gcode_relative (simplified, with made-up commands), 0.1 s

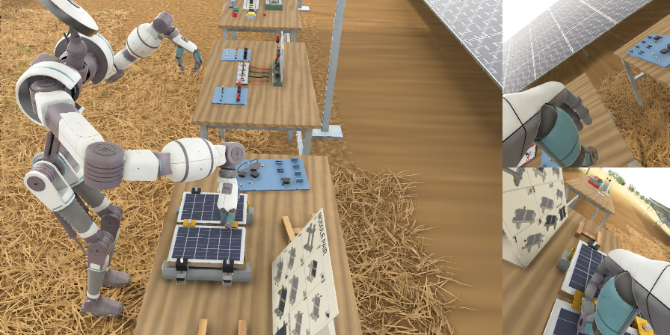R 721 -461 115, 2 1 -100, -14 -99 -1, 1, tips 23 43 134, 27 72 136, 9 56 78. L 444 524 291, 0 1 -100, -100 0 0, 40, tips 21 -28 153, 33 -89 155, 9 -88 155. Base. Camera 807 -1739 1232, -1 83 -56, 100 3 2

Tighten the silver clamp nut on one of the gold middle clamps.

T1 G91 G1 X-0.1 Y0.8 Z0.0 A0.0 B0.1 C-9.3 S0.0
T2 G91 G1 X0.0 Y0.0 Z0.0 A0.0 B0.0 C0.0 S39.7
